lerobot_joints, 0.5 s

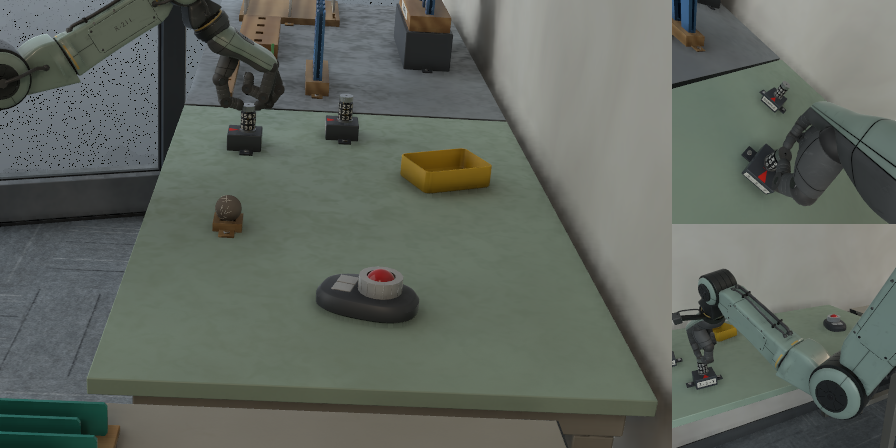R joints -5 21 99 -10 -84 15, 700 33 818, 1 0 -100, 98 -22 1, 8, tips 20 37 128, 24 74 131, 8 54 76, -13 51 68. Torso joints 564. Camera 83 -1817 1416, 37 85 -38, 93 -37 6
{"j1.pos": -4.6, "j2.pos": 20.8, "j3.pos": 98.9, "j4.pos": -10.1, "j5.pos": -83.5, "j6.pos": 15.0, "grip.pos": 7, "thumb_x.pos": 20.4, "thumb_y.pos": 36.8, "thumb_z.pos": 128.4, "index_x.pos": 23.6, "index_y.pos": 74.3, "index_z.pos": 131.2, "middle_x.pos": 8.3, "middle_y.pos": 53.7, "middle_z.pos": 76.1, "ring_x.pos": -13.3, "ring_y.pos": 51.0, "ring_z.pos": 67.9, "t1.pos": 563.7}

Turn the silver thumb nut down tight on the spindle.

{"j1.pos": -5.3, "j2.pos": 20.8, "j3.pos": 98.6, "j4.pos": -12.2, "j5.pos": -84.1, "j6.pos": 17.2, "grip.pos": 0, "thumb_x.pos": 25.4, "thumb_y.pos": 52.9, "thumb_z.pos": 121.4, "index_x.pos": 26.9, "index_y.pos": 57.1, "index_z.pos": 122.1, "middle_x.pos": 8.3, "middle_y.pos": 53.7, "middle_z.pos": 76.0, "ring_x.pos": -13.3, "ring_y.pos": 52.0, "ring_z.pos": 66.9, "t1.pos": 563.7}
